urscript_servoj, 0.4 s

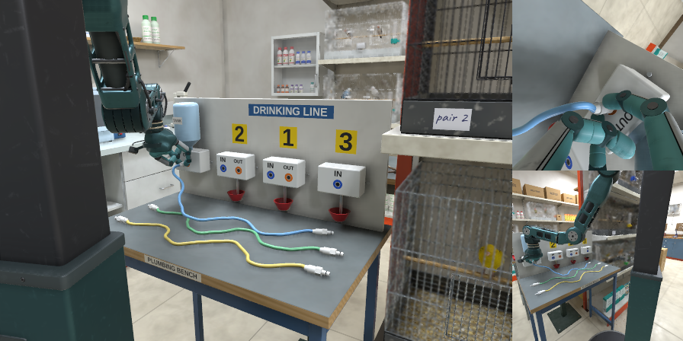R joints -18 24 79 -2 -101 39, 589 99 986, 63 -24 -74, 69 -26 67, 25, tips 0 30 107, 14 8 149, -15 9 149. Torso joints 845. Base. Camera -443 -371 1236, 95 21 -24, 21 -98 -2
servoj([-0.3178, 0.4195, 1.3710, -0.0263, -1.7594, 0.6785])
rq_move(211)
set_thumb([0.000, 0.030, 0.107])
set_index([0.014, 0.008, 0.149])
set_middle([-0.015, 0.009, 0.149])
set_torso([0.845])
set_base([0.000, 0.000, 0.0000])

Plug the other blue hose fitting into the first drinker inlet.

servoj([-0.3179, 0.4144, 1.3799, -0.0252, -1.7633, 0.6695])
rq_move(184)
set_index([0.024, 0.014, 0.152])
set_middle([-0.023, 0.014, 0.152])
set_base([0.000, 0.000, 0.0002])
